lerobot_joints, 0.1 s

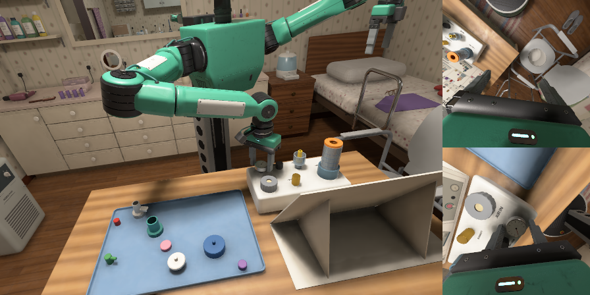R joints 92 51 -107 118 -96 76 145, 496 -228 106, 0 1 -100, -98 -20 0, 55. L joints 121 39 -102 91 -66 98 -129, 597 212 414, 0 0 -100, 0 100 0, 110. Torso joints 638. Base. Camera 927 -697 579, -69 49 -53, 62 78 -8
{"right_j1.pos": 92.3, "right_j2.pos": 51.5, "right_j3.pos": -106.8, "right_j4.pos": 118.0, "right_j5.pos": -95.8, "right_j6.pos": 75.8, "right_j7.pos": 145.5, "right_grip.pos": 50, "left_j1.pos": 121.0, "left_j2.pos": 39.0, "left_j3.pos": -101.6, "left_j4.pos": 91.1, "left_j5.pos": -66.1, "left_j6.pos": 97.8, "left_j7.pos": -128.7, "left_grip.pos": 100, "t1.pos": 638.4, "forward.pos": 0.0, "left.pos": 0.0, "turn_left.pos": 0.0}

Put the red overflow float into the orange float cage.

{"right_j1.pos": 93.5, "right_j2.pos": 52.5, "right_j3.pos": -106.0, "right_j4.pos": 118.8, "right_j5.pos": -94.5, "right_j6.pos": 77.1, "right_j7.pos": 145.5, "right_grip.pos": 50, "left_j1.pos": 121.0, "left_j2.pos": 39.0, "left_j3.pos": -101.6, "left_j4.pos": 91.1, "left_j5.pos": -66.1, "left_j6.pos": 97.8, "left_j7.pos": -128.7, "left_grip.pos": 100, "t1.pos": 638.5, "forward.pos": 0.0, "left.pos": 0.0, "turn_left.pos": 0.0}
